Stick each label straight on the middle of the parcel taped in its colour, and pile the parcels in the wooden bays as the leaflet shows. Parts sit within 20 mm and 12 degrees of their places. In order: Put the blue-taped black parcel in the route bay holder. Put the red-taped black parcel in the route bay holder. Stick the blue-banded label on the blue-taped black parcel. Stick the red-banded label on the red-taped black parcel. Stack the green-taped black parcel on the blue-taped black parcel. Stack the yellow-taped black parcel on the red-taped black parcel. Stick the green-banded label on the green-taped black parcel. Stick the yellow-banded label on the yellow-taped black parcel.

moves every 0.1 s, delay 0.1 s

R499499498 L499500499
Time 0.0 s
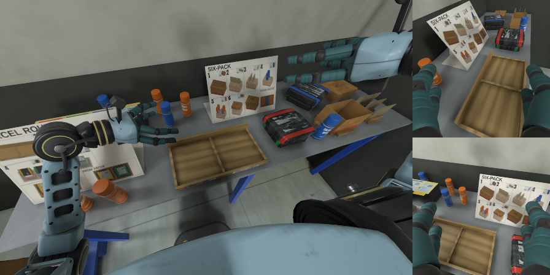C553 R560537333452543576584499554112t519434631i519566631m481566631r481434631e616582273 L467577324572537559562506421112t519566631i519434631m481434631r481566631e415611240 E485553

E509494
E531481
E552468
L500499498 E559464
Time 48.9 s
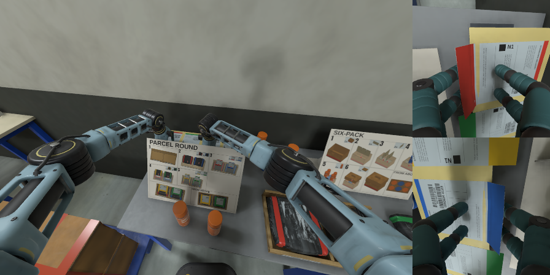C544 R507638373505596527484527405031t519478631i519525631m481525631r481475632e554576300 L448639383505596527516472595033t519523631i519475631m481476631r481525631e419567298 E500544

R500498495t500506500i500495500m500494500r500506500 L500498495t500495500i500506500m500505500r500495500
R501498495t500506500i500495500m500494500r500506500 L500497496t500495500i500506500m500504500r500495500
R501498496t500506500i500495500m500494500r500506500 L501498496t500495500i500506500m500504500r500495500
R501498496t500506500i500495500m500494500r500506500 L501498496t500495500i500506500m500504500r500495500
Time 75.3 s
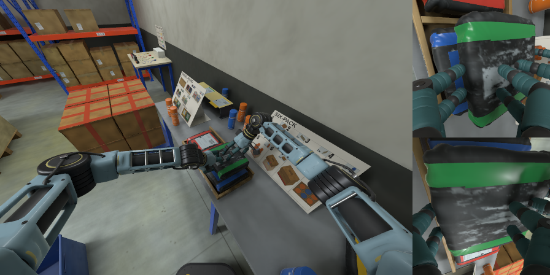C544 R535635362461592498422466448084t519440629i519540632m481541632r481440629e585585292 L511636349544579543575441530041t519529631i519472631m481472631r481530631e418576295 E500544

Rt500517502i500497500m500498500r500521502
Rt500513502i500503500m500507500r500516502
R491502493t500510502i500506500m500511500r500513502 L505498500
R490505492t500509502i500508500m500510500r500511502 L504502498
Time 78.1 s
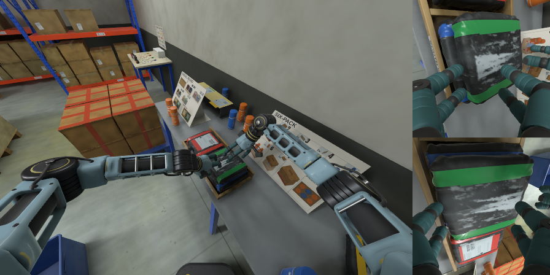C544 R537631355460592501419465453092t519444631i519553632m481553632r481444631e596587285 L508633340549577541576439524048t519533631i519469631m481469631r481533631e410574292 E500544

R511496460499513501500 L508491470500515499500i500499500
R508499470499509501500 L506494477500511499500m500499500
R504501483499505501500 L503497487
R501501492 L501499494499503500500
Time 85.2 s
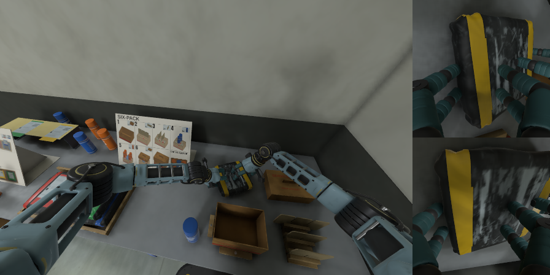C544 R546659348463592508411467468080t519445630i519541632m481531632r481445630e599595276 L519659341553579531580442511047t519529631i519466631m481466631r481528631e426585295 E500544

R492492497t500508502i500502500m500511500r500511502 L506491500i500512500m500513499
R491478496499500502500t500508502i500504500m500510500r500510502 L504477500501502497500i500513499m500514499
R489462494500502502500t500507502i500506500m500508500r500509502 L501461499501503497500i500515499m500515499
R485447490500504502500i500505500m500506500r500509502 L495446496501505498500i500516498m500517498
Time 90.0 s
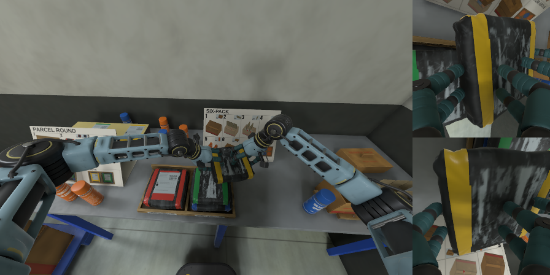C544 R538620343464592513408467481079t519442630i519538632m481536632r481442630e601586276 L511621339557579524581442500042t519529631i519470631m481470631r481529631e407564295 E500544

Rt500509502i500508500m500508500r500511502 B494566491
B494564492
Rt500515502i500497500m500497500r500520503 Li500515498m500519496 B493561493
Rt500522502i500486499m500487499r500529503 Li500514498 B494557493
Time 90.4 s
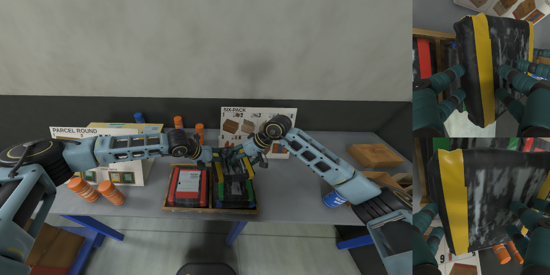C544 R538620342464592513408467481091t519439629i519546632m481545632r481438629e602586277 L511621339557579524581441500041t519529631i519472631m481472630r481529631e408564295 E500544

Rt500529502i500476498m500477498r500539502 B495552494
Rt500526502i500481498m500482498r500536501 B495548494
Rt500519502i500492500m500496500r500527502 B495542495
Rt500513502i500501500m500509501r500519502 B496536495
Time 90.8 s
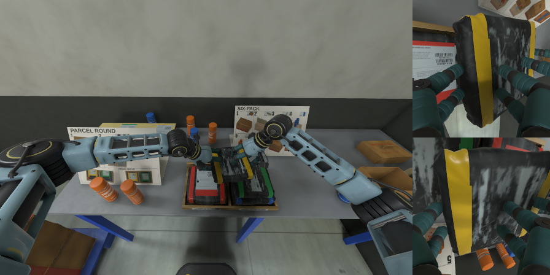C544 R538620343464592513408467481073t519445630i519534631m481526631r481445630e604586277 L511621339557579524581441500044t519529631i519469632m481469632r481529631e409564295 E500544

Rt500510502i500506501m500515502r500514502 Lm500522495 B497530496
Rt500508502i500509501m500515501r500511502 Li500518497 B498523497
Rt500508502i500510500m500511500r500511502 Lm500523494 B499516498
Rt500509502i500508500m500508499r500511502 Li500518496 B499509499
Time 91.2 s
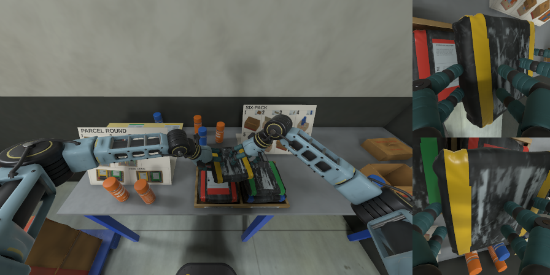C544 R538620342464593513408467481083t519441630i519540632m481540632r481441629e605586277 L511621339557579524581441500043t519529631i519470632m481470631r481529631e411564295 E500544

Rt500511502i500504499m500504499r500514502
Rt500516503i500496500m500496500r500521503 Lm500520495
Rt500522503i500487500m500487500r500529503
Rt500527502i500481499m500481499r500536502 Li500514497m500519496
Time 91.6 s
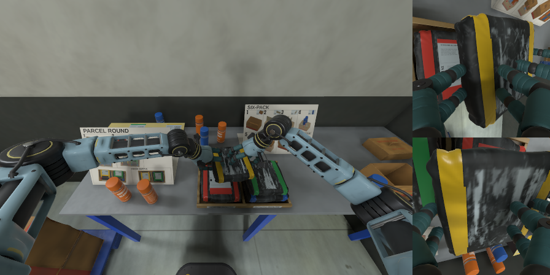C544 R538620342464592513408467481089t519438629i519544632m481543632r481438629e605586277 L511621339557579524581441500040t519529631i519473631m481473631r481529631e410564295 E500544

Rt500524502i500486499m500487499r500532502 Li500513497
Rt500518503i500494500m500499500r500525503 Lm500519496
Rt500513503i500502501m500509501r500518503
Rt500511502i500506500m500513500r500514502
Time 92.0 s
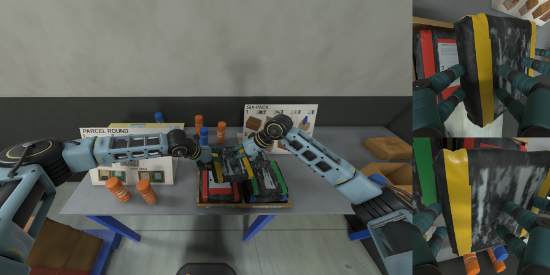C544 R538620342464592513408467481077t519443630i519536632m481530631r481443630e605586277 L510621339557579524581442500042t519529631i519471631m481471632r481529631e411564295 E500544

Rt500510502i500508500m500512500r500513502
Rt500510502i500508500m500509500r500512503 Lm500520495
Rt500510502i500507500m500507500r500512503
Rt500512502i500503500m500503500r500514503
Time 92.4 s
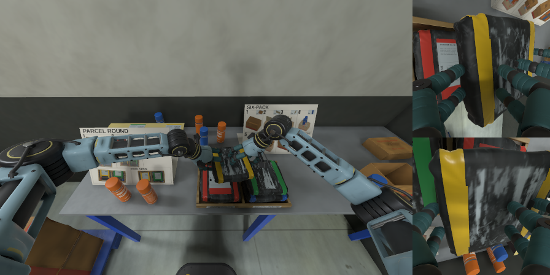C544 R538620342464592513408467481089t519439629i519544632m481543632r481438629e605586277 L511621339557579523581441500041t519529631i519472631m481472631r481529631e410564295 E500544

R493499497t500517503i500495500m500495500r500521503 L505498498i500513498m500519495
R488505494500501502500t500523503i500485500m500486500r500530503 L500504497500502498500
R481514491500503502500t500529502i500477498m500477498r500539501 L493513495500504498500m500518495
R472526487500506502500t500525503i500484499m500485499r500534502 L485525494501507498500i500512498
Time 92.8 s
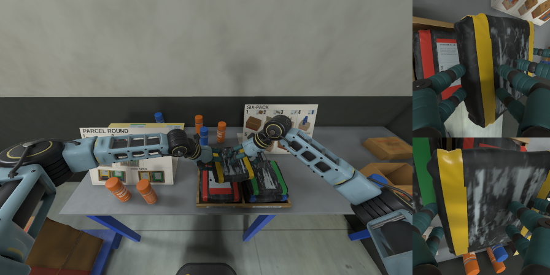C544 R537622342464592513407467482084t519441629i519541632m481537632r481440629e605587277 L510622339557579523581442499041t519529631i519472631m481472631r481529631e409564294 E500544

R465535484500508502500t500518502i500493500m500498500r500525502 L479534492501509497500
R466540485500507502500t500513502i500502500m500510501r500517502 L481537493501509497500m500521495
R472539488500505502500t500510502i500506501m500514501r500513502 L487536495500507497500i500516497
R481534492t500509502i500508500m500513500r500511502 L496531496i500517497m500522495
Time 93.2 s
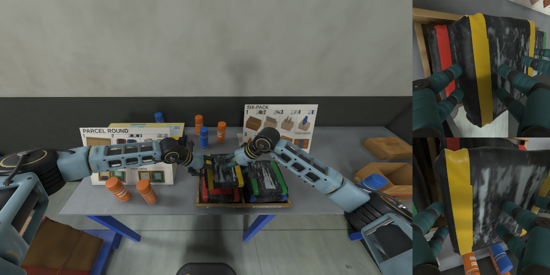C544 R529633338465592516406467490076t519444630i519536632m481533632r481444630e602593275 L501634337559579518581441492044t519529631i519469631m481469631r481529631e405570290 E500544

R488528494t500508502i500508500m500510500r500510502 L502526497m500523495
R492519496501500502500i500507500m500508500r500511502 L506519497i500517497
R493513497t500511502i500504500m500504500 L507512497
R493507498t500515502i500497500m500497500r500519503 L506506497
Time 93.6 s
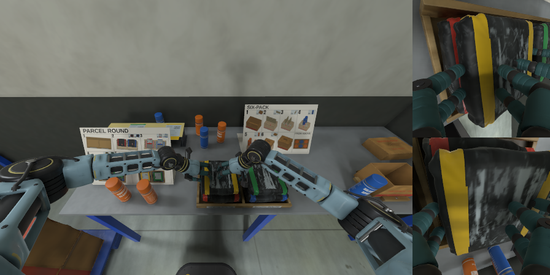C544 R527643337466592517406467492090t519439629i519545632m481545632r481438629e600595274 L500644337560579516580441491040t519529631i519473631m481472631r481529631e406574289 E500544

Rt500521503i500488500m500488500r500528503 Li500513497
Rt500527502i500478498m500478498r500537501 L507501498m500518495
R493503498t500524503i500483499m500485499r500532502 Li500511497m500517495
Rt500518503i500491500m500498500r500525503 Lm500516495
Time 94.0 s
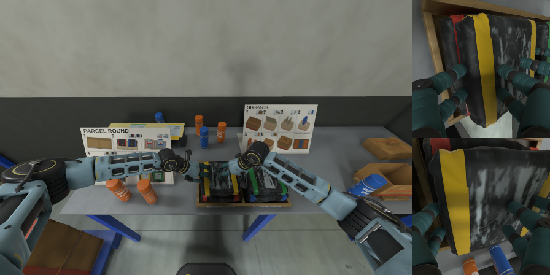C544 R527644338467593517406468492082t519443629i519541632m481531632r481443629e600595274 L499645337560578516580441491039t519529631i519473631m481474631r481530631e406574290 E500544

Rt500513502i500496500m500506500r500517502 Lt500504500i500508498m500513496r500502500
R491503498t500505501i500499500m500504500r500507501 L506499499i500507499m500512497r500503501
R492503498t500499500i500501500m500499500r500499500 L504499499i500506499m500511498
R495503498t500498500i500504500m500500499r500498500 L500498499i500505500m500510498r500503501
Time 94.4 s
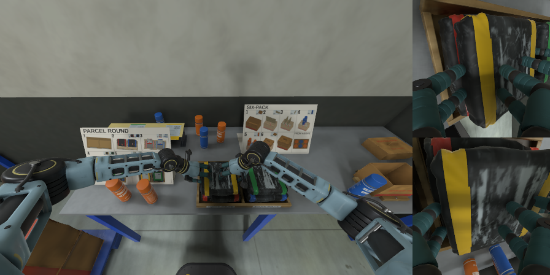C544 R527643338466592517406467492083t519441629i519539631m481532631r481441629e600596274 L499645337560578516580441491044t519532631i519472631m481473630r481531631e406574290 E500544

R499502498t500498501i500507501m500503500r500498501 L496498498i500504499m500509498r500502500
R504499498t500500502i500515500m500515500r500500502 L492496498i500503500m500508499
R506495498t500502503i500515499m500522500r500502503 L489492498i500501500m500505499r500500499
R506487499t500504503i500512499r500503503 L488485499i500495501m500501500r500499500
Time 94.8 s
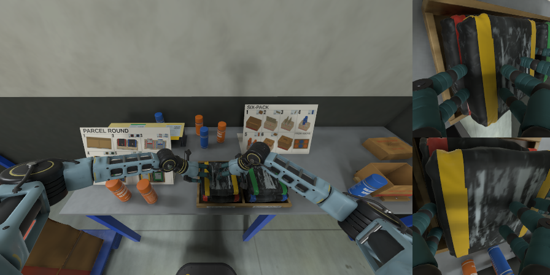C544 R527644337464592517407465491097t519437630i519550632m481539632r481437629e601595273 L498644336561578516579440490041t519532631i519475630m481479630r481534631e403574288 E500544

R504478500501499499500t500506501i500503499r500506501 L489478500500499500500i500493501m500491502r500499500
R500470504501495497500t500508500i500499500r500508500 L488469505499495501500m500489501
R496464509502490495500r500507500 L485463511497489502500i500496500m500490501e490479498
R490462516503482492500i500498500 L479460520494482502500e491475499
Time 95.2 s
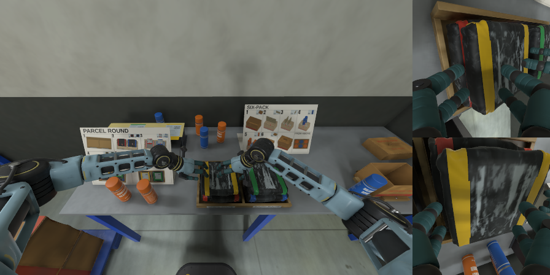C544 R528636338465592517406467488095t519444631i519555631m481553631r481443631e601592276 L493636338560578518580440493047t519533631i519469631m481472631r481533631e399569287 E500544

R485462522505476489500 L472459528492475503500
R481463526506472486500i500499500 L467459534490470504500
R478463528507470484500 L465459537490466504500
R478464528508469484500 L464460538490465504500
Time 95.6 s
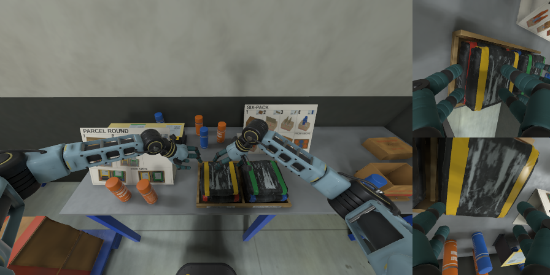C544 R523624346474596513410481460092t519446631i519554631m481554631r481446631e591585289 L484623348550582527579444523049t519533631i519468631m481468631r481533631e397560286 E500544

R478464528508468484500 L464460538490465505500
R478464528508468484500 L464459538490465505500
R478464529508468484500 L465459538490465505500
R478464529508468484500 L465459539490465505500
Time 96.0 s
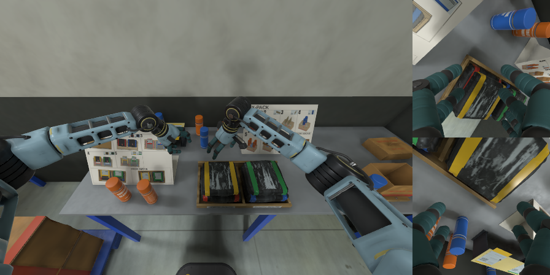C544 R516611356487598514431501428092t519446631i519554631m481554631r481446631e577573300 L470609361533588534564453560049t519533631i519468631m481468631r481533631e399553288 E500544

R479464528508469485500 L465460539490465505500
R480466527508470485500 L466462537490466505500
R482469524507473486500 L470465533491469505500
R486475519506478489500 L476471526493475504500
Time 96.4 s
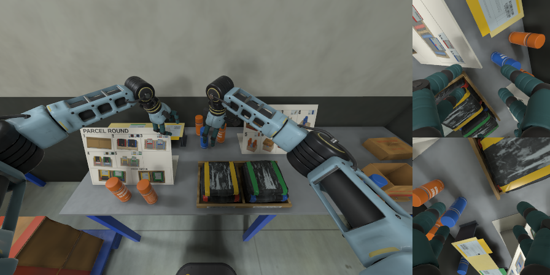C544 R509599366499598519464518408092t519446631i519554631m481554631r481446631e562561304 L458596375515594532535465587049t519533631i519468631m481468631r481533631e408546294 E500544

R490482513505484492500 L483479518495482503500
R495489507504491496500 L491487510498489502500
L497494504
R501498500501499500500
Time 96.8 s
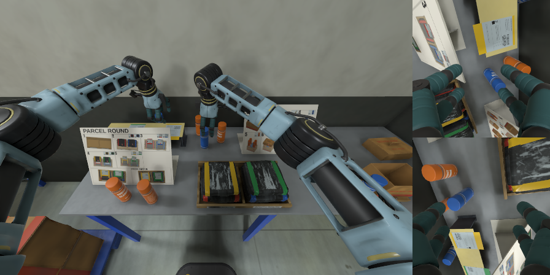C544 R505593371504597524483525405092t519446631i519554631m481554631r481446631e555556304 L452589381506596528517471594049t519533631i519468631m481468631r481533631e415544297 E500544

hold
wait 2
R501500498
hold
L502499498
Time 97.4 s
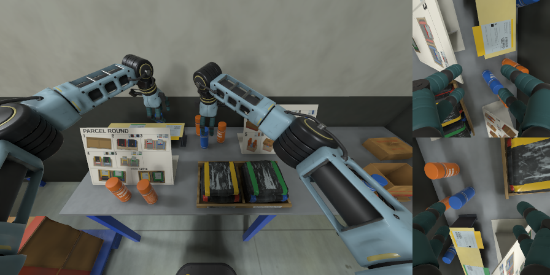C544 R505593371504597525483525405092t519446631i519554631m481554631r481446631e555556304 L451589382505596529517471594049t519533631i519468631m481468631r481533631e415544297 E500544

hold
hold
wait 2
B504504503
B513512510
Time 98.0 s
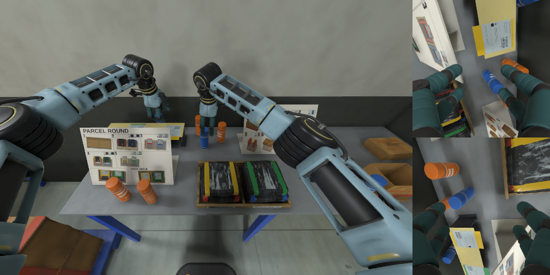C544 R505593371504597525483525405092t519446631i519554631m481554631r481446631e555556304 L452589382505596529517471594049t519533631i519468631m481468631r481533631e414544297 E500544

B524521519
B533530526
B539536530
B541539532
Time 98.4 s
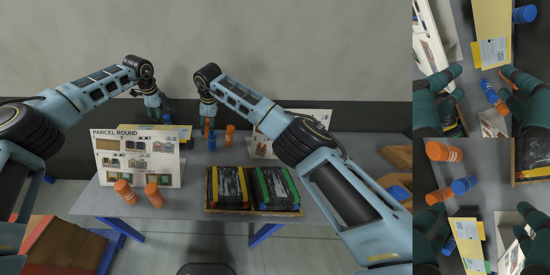C544 R504594372504597525483525405092t519446631i519554631m481554631r481446631e550556308 L451589383505596529517471594049t519533631i519468631m481468631r481533631e411544299 E500544

B540538532
B537534529
B530528524
B521519517
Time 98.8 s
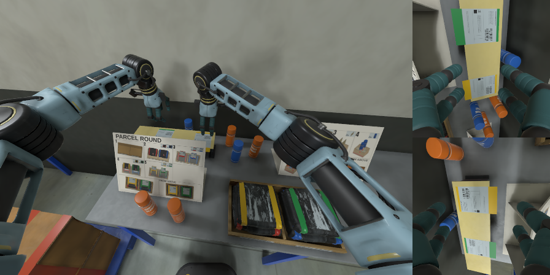C545 R505594371505597524483525405092t519446631i519554631m481554631r481446631e557556302 L452589381506596529517471594049t519533631i519468631m481468631r481533631e416543295 E500544

B511510509
hold
hold
hold
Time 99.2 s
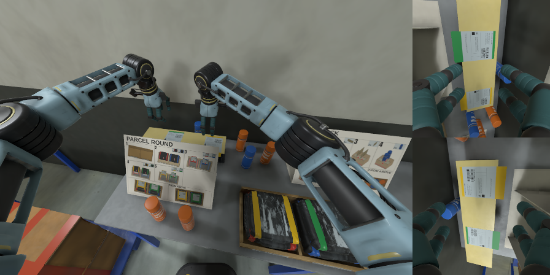C544 R506593371504597525483525405092t519446631i519554631m481554631r481446631e557556303 L452589381506596529517471594049t519533631i519468631m481468631r481533631e416543296 E500544

hold
hold
hold
hold
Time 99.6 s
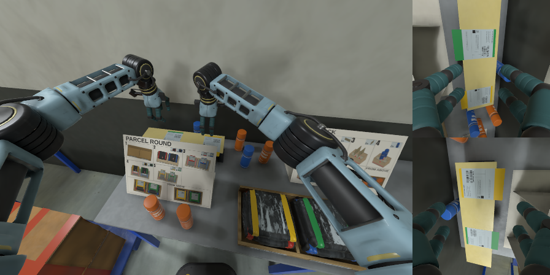C544 R505594371504597524483525405092t519446631i519554631m481554631r481446631e555556304 L452589382506596529517471594049t519533631i519468631m481468631r481533631e415544297 E500544

hold
R504506497t500503500i500497500m500498500r500502500 L501507497t500502500i500497500m500497500r500502500
R505515497501500500500t500505500i500494500m500495500r500505500 L499519497t500512500i500488500m500487500r500512500
R506527498t500505500r500505500 L497536497499499500500m500488500
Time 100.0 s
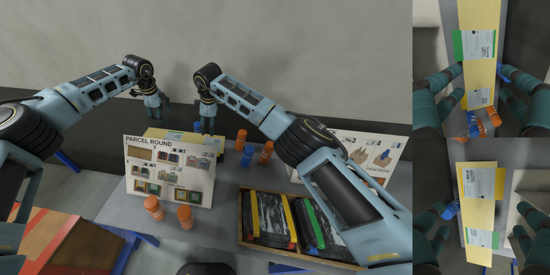C544 R505595371504597525483525405089t519448631i519553631m481553631r481447631e556557304 L451590382505596529517471594051t519534631i519466631m481467631r481534631e414545297 E500544

R507537498502500500500t500505500i500494500m500495500r500505500 L496548497
R507545497502500500500t500505500i500495500m500495500r500505500 L496556497499499501500t500503500
R506550497m500495500r500505500 L498558497
R505554497t500506500i500491500m500491500r500509500 L499558497
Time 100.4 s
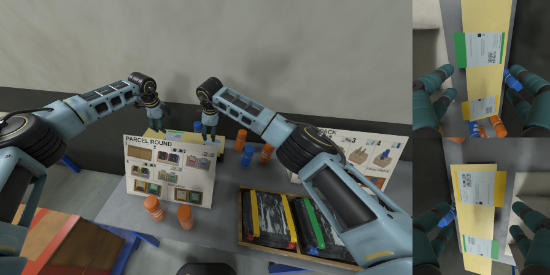C544 R507608371505596527484527405076t519454631i519546631m481547631r481452631e561565303 L450607381505596528516472595072t519544631i519456631m481456631r481544631e413552297 E500544

R502556497t500501500i500499500m500499500r500501500 L500557497
R502553498m500500499r500501500 L500554498
R501549499m500502500r500498500 L501549499
R501542500r500499500 L501542500
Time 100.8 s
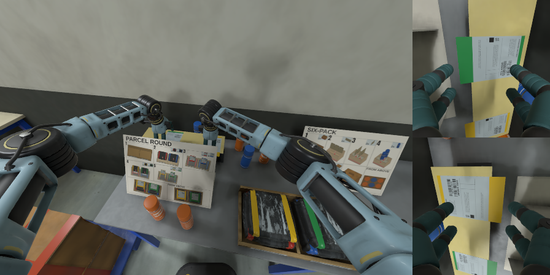C544 R508627371505596527484527405071t519456631i519544631m481544631r481456631e560573301 L450627381504596527516472595073t519545631i519456631m481456631r481544631e415561297 E500544

R502536501 L501535501
R502526504 L502526504
R502517506 L502518506
R503508509501500500500 L503509508
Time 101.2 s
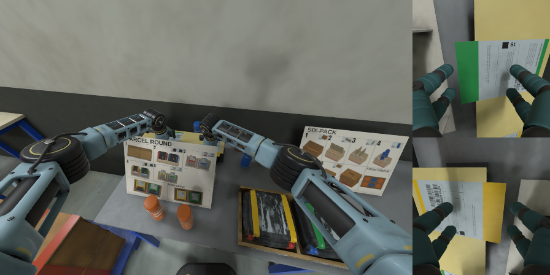C544 R508639372505596527484527405072t519456631i519544631m481545631r481456631e556576300 L450639382504596527516472595073t519545631i519456631m481456631r481544631e420566298 E500544

R503502509 L503501509
R503497508 L502497507500500500500
R502495504 L502495504
L501496502
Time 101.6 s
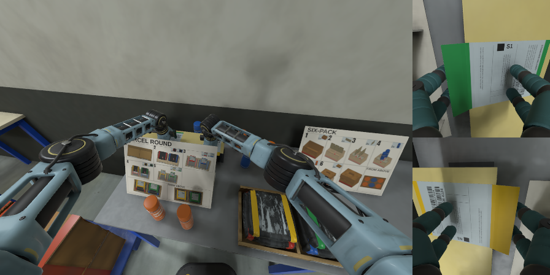C544 R509640376505596527484527405073t519456631i519545631m481545631r481456631e552575300 L450640386505596527516473595073t519545631i519456631m481456631r481544631e425567300 E500544

R501497499 L501497500
hold
hold
hold
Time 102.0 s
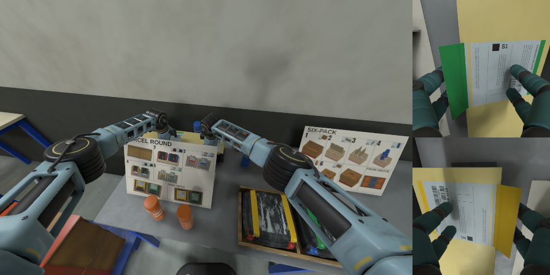C544 R509640376505596527484528405073t519456631i519545631m481545631r481456631e552575300 L451640386505596527516473595073t519545631i519456631m481456631r481544631e425567300 E500544

hold
L501498497
R502499497
L500498497
hold
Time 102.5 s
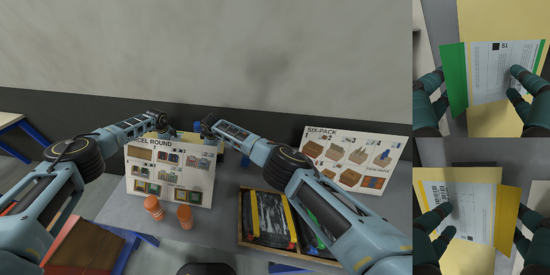C544 R509640376505596527484528405073t519456631i519545631m481545631r481456631e553575300 L451639386505596527516472595073t519545631i519456631m481456631r481544631e425567300 E500544

hold
hold
R501498497t500505500i500495500m500495500r500505500 L500498497t500494500i500505500m500505500r500495500
R501498496 L500498496
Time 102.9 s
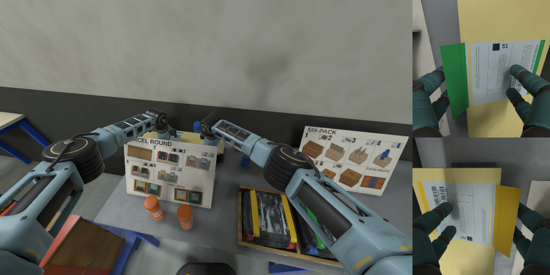C544 R509640376505596527484528405071t519457631i519544631m481544631r481456631e553575300 L450639386505596527516472595071t519543631i519457631m481457631r481544631e425567300 E500544

R500497495t500505500i500495500m500495500r500505500 L500498495t500495500i500505500m500505500
Rt500505500i500495500m500495500r500505500 L500498495t500495500i500505500m500505500r500495500
R500498496t500505500i500495500m500495500r500505500 L500498495t500495500i500505500m500505500r500495500
R500498496t500505500i500495500m500495500r500505500 L500498495t500495500i500505500m500505500r500495500
